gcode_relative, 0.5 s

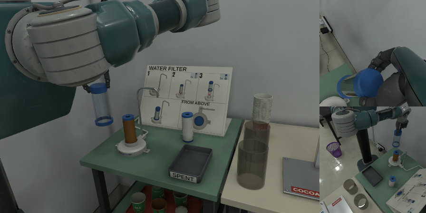R 329 186 278, 9 -9 -99, -66 74 -13, 50, tips 15 12 124, 24 78 125, 6 78 125, -10 43 56, -22 42 51. Camera -128 -504 499, 70 62 -37, 64 -76 -7

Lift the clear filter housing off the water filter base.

G91 G1 X-19.6 Y11.9 Z-66.5 A-0.3 B0.1 C-38.2 S35.6
